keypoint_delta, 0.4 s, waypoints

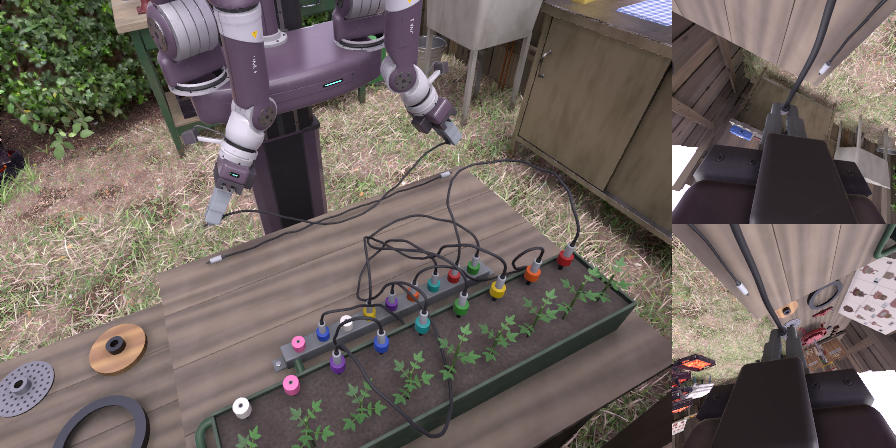R -278 537 580, -47 79 -40, 32 -27 -91, 11. L 237 539 813, 60 79 13, -51 25 83, 11. Base. Camera 706, -5 70 71, 100 6 0

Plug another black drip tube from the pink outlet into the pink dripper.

R521410453555510465543508486 L473413453492512443485510467 B500500500
